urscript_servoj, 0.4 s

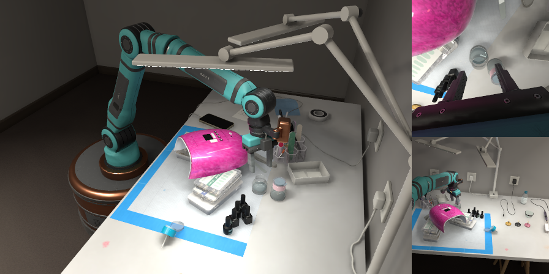R joints -27 21 84 -5 66 27, 818 360 857, 18 0 -98, -2 100 0, 58. Camera 1534 -151 1551, -76 33 -55, 41 91 -2
servoj([-0.4643, 0.3707, 1.4577, -0.0854, 1.1497, 0.4716])
rq_move(121)

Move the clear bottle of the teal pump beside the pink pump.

servoj([-0.4584, 0.3941, 1.5044, -0.0878, 1.0804, 0.4721])
rq_move(128)
